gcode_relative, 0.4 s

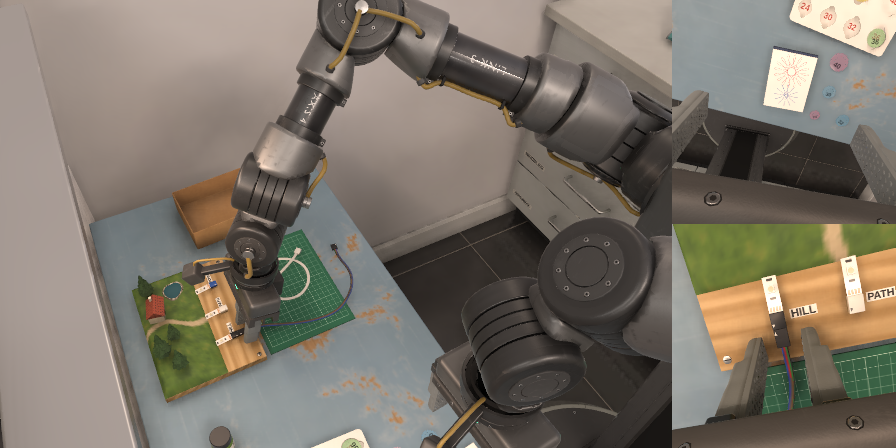R 565 -446 27, 21 -1 -98, -6 -100 0, 27. L 452 -71 222, 0 0 -100, 0 -100 0, 110. Camera 677 57 807, -32 -59 -74, -87 50 -1

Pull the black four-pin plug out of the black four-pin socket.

T1 G91 G1 X-0.7 Y0.3 Z-0.3 A0.0 B0.0 C0.0 S0.4
